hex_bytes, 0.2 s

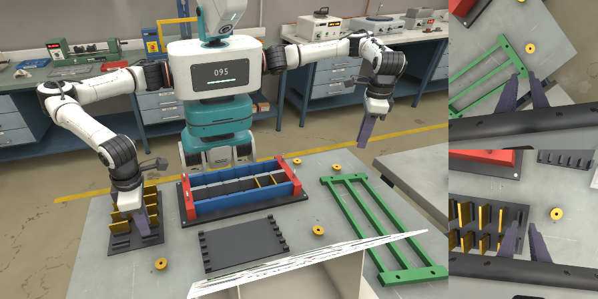R -244 565 430, 0 100 1, 24 1 -97, 23. L 437 483 682, 0 100 1, 33 -1 94, 23. Base. Camera 1464, -3 59 81, 100 4 0

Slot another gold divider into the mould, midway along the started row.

800800800800800800D15800800800800800800D1562C8007FD
